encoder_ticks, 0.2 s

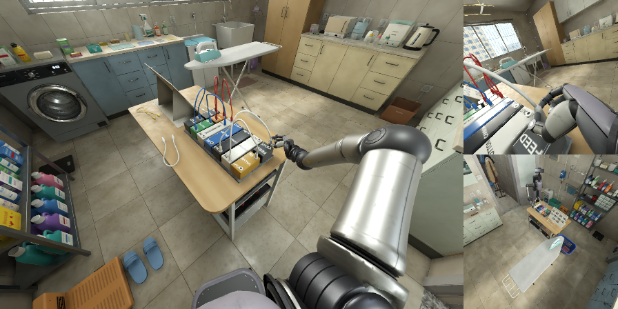R joints 129 50 -7 94 121 -42 -95, 582 -360 875, 68 65 -34, 69 -72 -2, 2, tips 15 28 90, 16 48 92, 6 38 53, -8 36 47. Torso joints 703. Base. Head -18 48. Camera 126 -27 1375, 64 -21 -74, -31 -95 0
3518,2619,1971,3114,3420,1566,965,2,15,28,90,16,48,92,6,38,53,-8,36,47,703,0,0,2048,1843,2593

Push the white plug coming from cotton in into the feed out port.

3471,2654,2012,3094,3391,1514,1003,0,18,45,81,19,32,81,6,38,53,-8,35,48,703,0,0,2048,1842,2593
